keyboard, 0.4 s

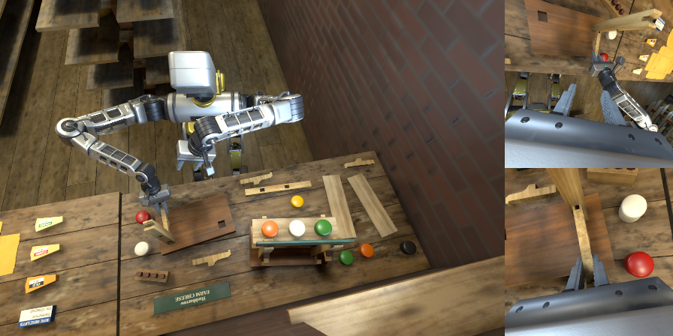R -336 1029 285, 15 87 -46, -95 0 -32, 15. L -188 747 362, -43 90 -9, -88 -43 -18, 46. Base. Camera 1119, 4 90 43, 100 -4 0

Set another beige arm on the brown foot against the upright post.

R> d2 f1 s5 x15
